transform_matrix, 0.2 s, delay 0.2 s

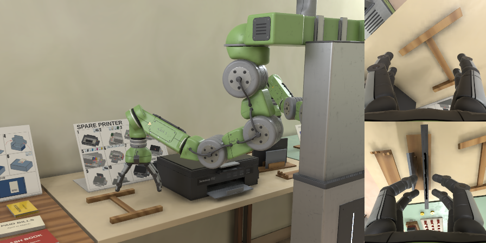R 562 -436 169, 0 0 -100, 99 -13 0, 29, tips 18 -23 147, 18 22 146, -18 22 146, -18 -22 146. L 423 383 93, 0 0 -100, 56 83 0, 126, tips 19 74 147, 18 -74 146, -18 -74 147, -18 74 147. Base. Camera -786 1013 567, 82 -55 -17, -56 -83 0
right matrix: 0.126 0.992 -0.003 0.562 0.992 -0.126 0.000 -0.436 0.000 -0.003 -1.000 0.169; gripper: 0.029; thumb: 0.018 -0.023 0.147; index: 0.018 0.022 0.146; middle: -0.018 0.022 0.146; ring: -0.018 -0.022 0.146
left matrix: -0.827 0.563 -0.001 0.423 0.563 0.827 0.002 0.383 0.002 0.001 -1.000 0.093; gripper: 0.126; thumb: 0.019 0.074 0.147; index: 0.018 -0.074 0.146; middle: -0.018 -0.074 0.147; ring: -0.018 0.074 0.147
base: 0.000 0.000 0.000

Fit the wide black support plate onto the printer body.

right matrix: 0.126 0.992 -0.003 0.563 0.992 -0.126 0.000 -0.435 0.000 -0.003 -1.000 0.143; thumb: 0.018 -0.022 0.146
left matrix: -0.827 0.563 -0.001 0.423 0.563 0.827 0.001 0.383 0.002 0.001 -1.000 0.093
